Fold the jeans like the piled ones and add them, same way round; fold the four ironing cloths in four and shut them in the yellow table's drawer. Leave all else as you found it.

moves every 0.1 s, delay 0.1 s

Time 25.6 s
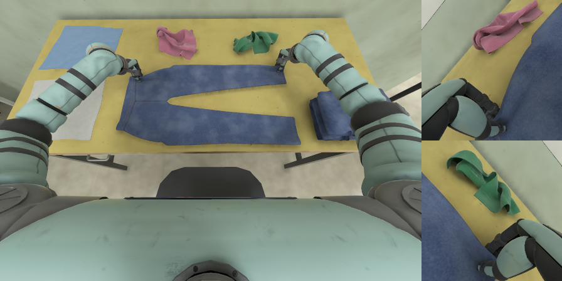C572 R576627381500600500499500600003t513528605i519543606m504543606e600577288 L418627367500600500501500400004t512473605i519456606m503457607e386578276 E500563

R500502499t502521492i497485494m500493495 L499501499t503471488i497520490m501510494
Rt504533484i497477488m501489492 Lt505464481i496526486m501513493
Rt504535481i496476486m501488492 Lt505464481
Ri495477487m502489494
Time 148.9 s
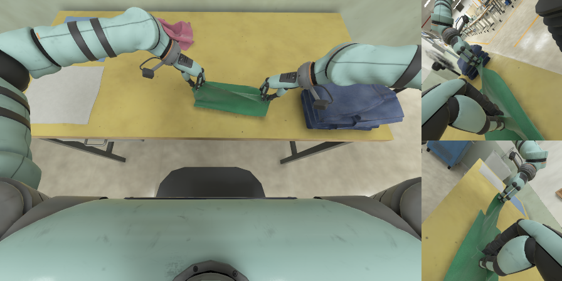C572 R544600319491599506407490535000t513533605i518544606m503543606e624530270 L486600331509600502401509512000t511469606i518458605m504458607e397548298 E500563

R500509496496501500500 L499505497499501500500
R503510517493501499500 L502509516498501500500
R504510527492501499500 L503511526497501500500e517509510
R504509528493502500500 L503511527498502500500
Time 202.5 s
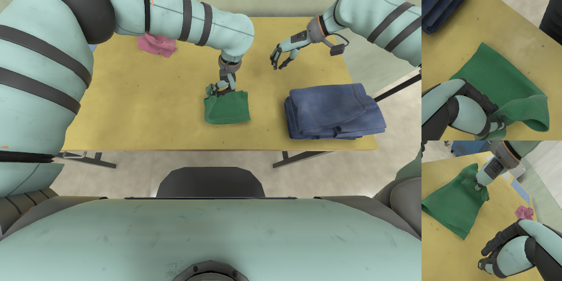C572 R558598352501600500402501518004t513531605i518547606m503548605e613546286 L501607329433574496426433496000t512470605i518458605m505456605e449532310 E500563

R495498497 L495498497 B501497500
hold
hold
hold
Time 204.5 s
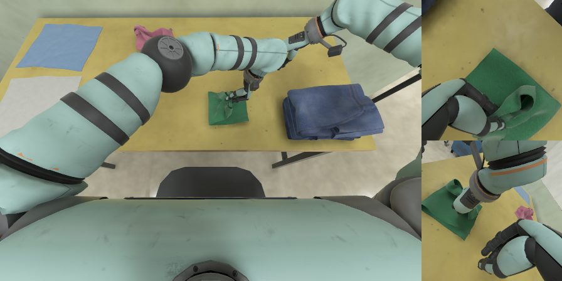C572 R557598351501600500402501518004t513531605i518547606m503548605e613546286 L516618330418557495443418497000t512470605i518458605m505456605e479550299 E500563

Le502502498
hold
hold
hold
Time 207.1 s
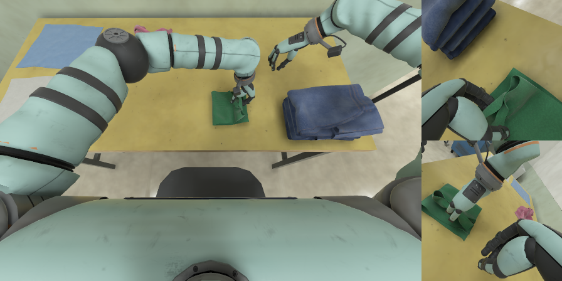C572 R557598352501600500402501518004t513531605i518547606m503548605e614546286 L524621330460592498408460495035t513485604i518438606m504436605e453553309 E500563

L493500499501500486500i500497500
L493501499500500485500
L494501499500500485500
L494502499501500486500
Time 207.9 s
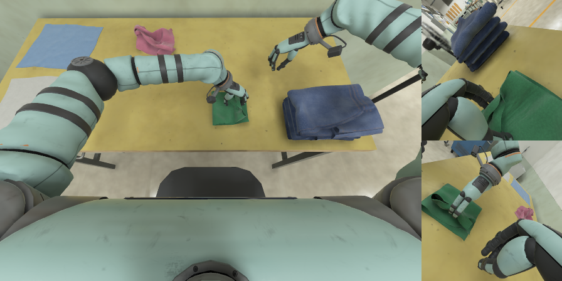C572 R557598352501600500402501518004t513531605i518547606m503548605e614546286 L522623330503600501400503494046t513490604i518432605m504432605e429566306 E500563

L497501499501500489500
L498501499501500491500
L498500498500500495500
hold
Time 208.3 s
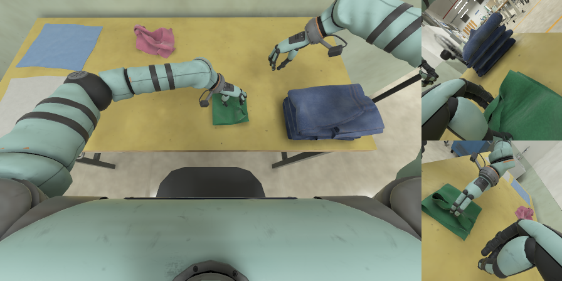C572 R557598351501600500402501518004t513531605i518547606m503548605e614546286 L521624330519598501402519494046t513490604i518432605m504432605e424572303 E500563

hold
hold
L503499500500499499500
L507499501500499498500
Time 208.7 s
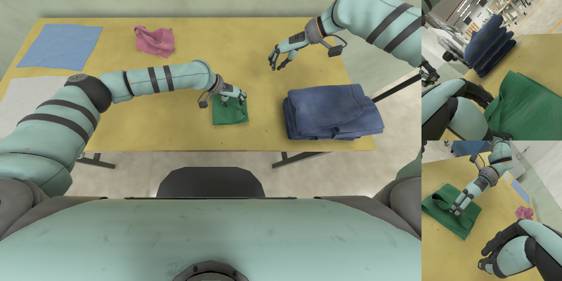C572 R557598351501600500402501518004t513531605i518547606m503548605e614546286 L521624330521598501402521494046t513490604i518432605m504432605e423573302 E500563

L509499502500499498500
L510499502500498498500
L511498502
L511498502501498499500
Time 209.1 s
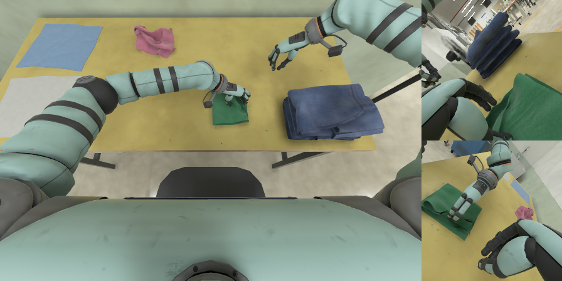C572 R557598351501600500402501518004t513531605i518547606m503548605e614546286 L526624331523597501403524492046t513490604i518432605m504432605e426574302 E500563

L511498502501498499500
L512498502
L513498502500498500500
L512499503
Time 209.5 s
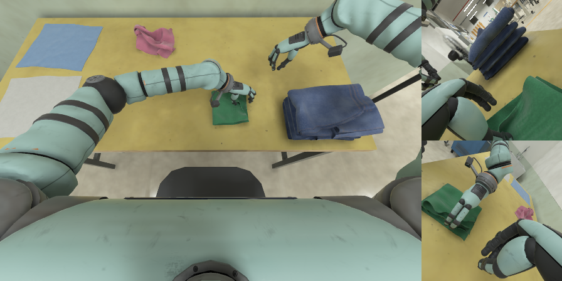C572 R557598351501600500402501518004t513531605i518547606m503548605e614546286 L532624333524597502404524490046t513490604i518432605m504432605e431575303 E500563

L511499503500498500500
L511498502
L511498502501499500500
L510498502
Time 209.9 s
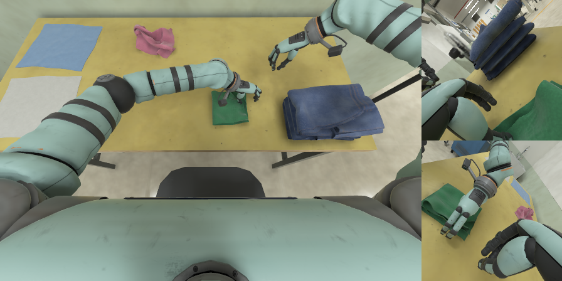C572 R557598351501600500402501518004t513531605i518547606m503548605e614546286 L537624335524597503404524487046t513490604i518432605m504432605e437575303 E500563

L509498502500499499500
L508498501500499499500
hold
L500498499
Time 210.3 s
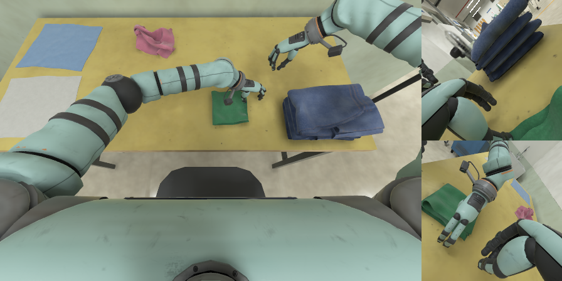C572 R557598351501600500402501518004t513531605i518547606m503548605e614546286 L541624336524597503404525486046t513490604i518432605m504432605e442575303 E500563

hold
hold
R500496496500504500500t500498500i500502500m500502500 L500488498t500498500i500501500
R502494493500509500500t500492500i500508500m500508500 L501477498t500499500m500501500
R503494492500511501500t500487500i500513500m500513500 L500474497
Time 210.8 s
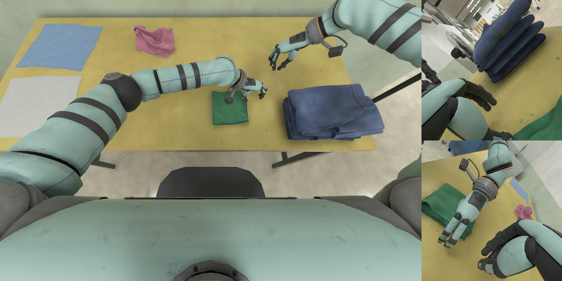C572 R557597350501600500402501522006t513530605i518548606m503549605e614546285 L542621336524597503404525486045t513489604i518432605m504432605e442574304 E500563

R503495492500511501500t500484500i500516500m500514500 L497476496500499500500
R502495492500511500500m500511500 L491478495500497501500
R502495491500512500500 L483479495500495502500
R502496491500513500500m500503500 L474480494499494502500
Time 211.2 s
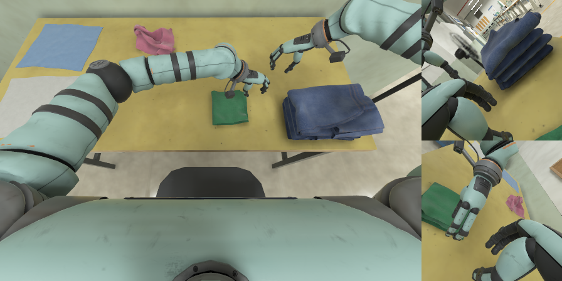C572 R559596348500600500408500539036t513515605i518564606m503564605e618542280 L539611335523597504404523483044t513489604i518433605m504432605e439567306 E500563

R503496492500513500500 L468482492499492502500
R503496493500512500500 L464483491499491503500
R502496493500511500500 L461485492499490503500
R502497493500511500500 L460487493499489503500
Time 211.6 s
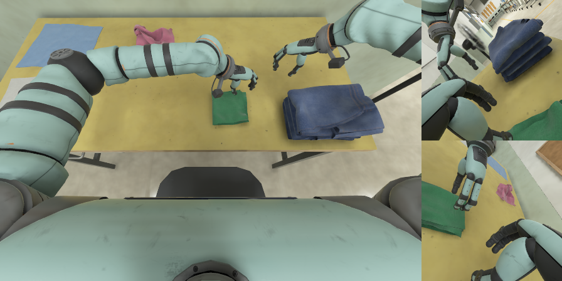C572 R561595345500600500417500556039t513513605i518565606m503565605e622539275 L525604332519598506406520471044t513489604i518433605m504433605e425561307 E500563

R502497493500511499500 L459488493498489504500
R502496493500511500500 L457490493498489504500
R502496493500511500500 L456491493498489503500
R501496492500511500500 L456491494498489503500
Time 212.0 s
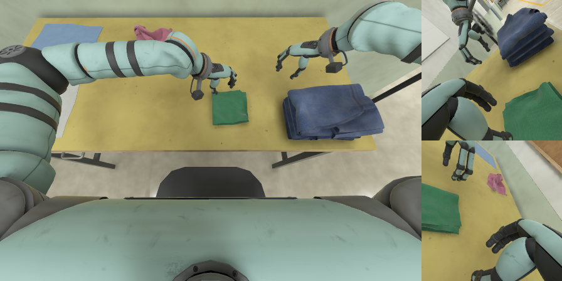C572 R562594342500600500428500569039t513513605i518565606m503565605e624536271 L507599329513599507412515455044t513489604i518433605m504433605e409556303 E500563

R501496492500511500500 L456492494498489503500
R502496492500511500500 L456493495498488503500
R502496492500511500500 L456494495498488503500
R501496492500511499500 L456494495498489502500
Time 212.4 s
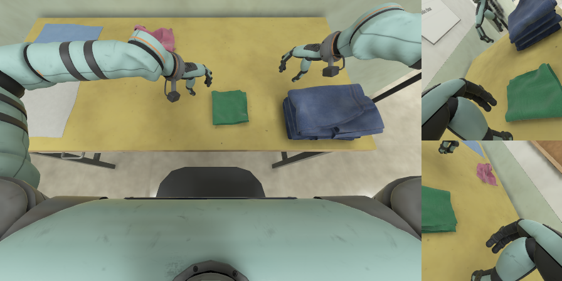C572 R563593339499600500441500581039t513513605i518565606m503565605e626533267 L487596327508599507421511439044t513489604i518433605m504433605e395551295 E500563

R501496492500511499500 L456494495498489502500
R501496492500510500500 L457495496498489502500
R502496493500509500500 L459495496498489502500
R501496494500508500500 L460496497498489502500
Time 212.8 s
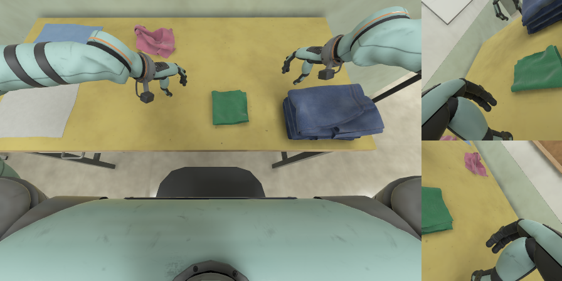C572 R564592336500600500455500589039t513513605i518565606m503565605e627531265 L468594325505600505433507426044t513489604i518433605m504433605e381545284 E500563

R501497494500507500500 L461496497498490502500
R501497495500507500500 L463496497498490502500
R500497494500507500500 L464497498498490502500
R500497495500506500500 L466498498498491502500
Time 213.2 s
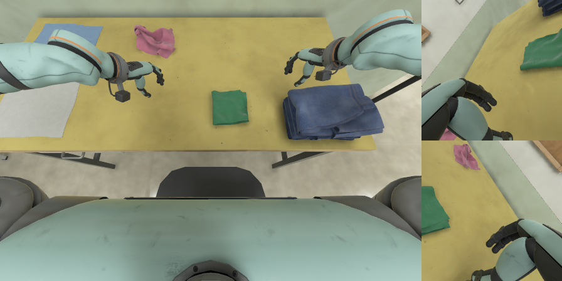C572 R565591334500600500465500594039t513513605i518565606m503565605e627530264 L451593324502600503445503416044t513489604i518433605m504433605e373538271 E500563

R501497495500505500500 L468498498499492501500
R501497496500504500500 L470498498499492501500
R500497496500504500500 L475498498499493501500
L485498499499496501500
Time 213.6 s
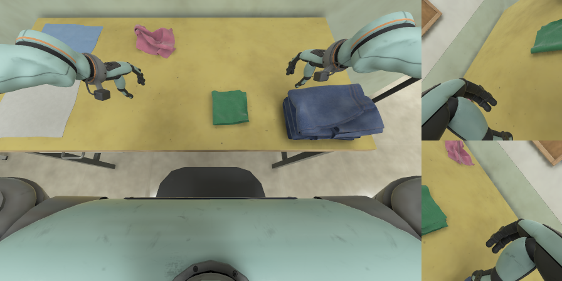C572 R565590332500600500473500596039t513513605i518565606m503565605e627530263 L437593324500600501456501410044t513489604i518433605m504433605e369532260 E500563

hold
hold
hold
hold
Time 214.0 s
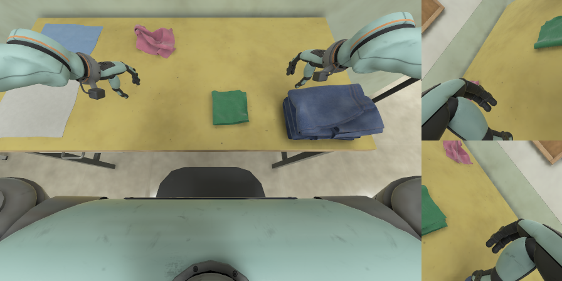C572 R565590332500600500474500597039t513513605i518565606m503565605e627530263 L435593324500600500458500409044t513489604i518433605m504433605e368531258 E500563

hold
hold
L501499499
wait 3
B500502501
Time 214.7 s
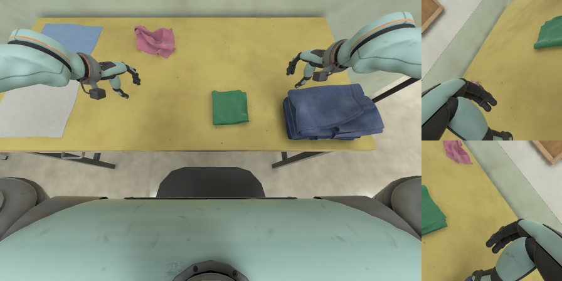C572 R565590332500600500474500597039t513513605i518565606m503565605e627530263 L435593324500600500458500409044t513489604i518433605m504433605e368531258 E500563

B502509504
B503519509
B505529514
B506538518
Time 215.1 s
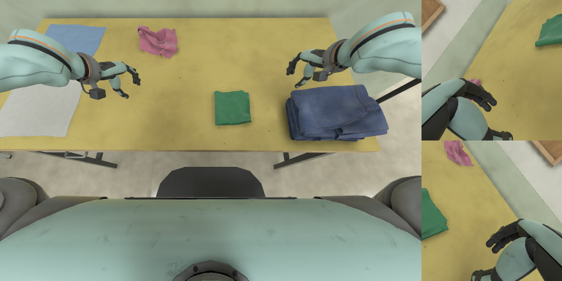C572 R564590332499600500474500597039t513513605i518565606m503565605e625530263 L434592324499600500458500409044t513489604i518433605m504433605e366531258 E500563

B507546522
B508552526
B509557528
B509562530
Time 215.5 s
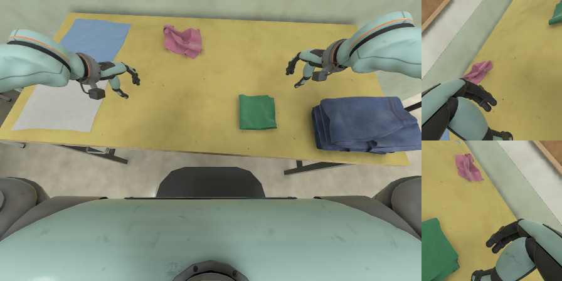C572 R564590332500600500474500597039t513513605i518565606m503565605e627530263 L434593324500600500458500409044t513489604i518433605m504433605e368531258 E500563

B509565531
B510566532
B510565532
B509563531
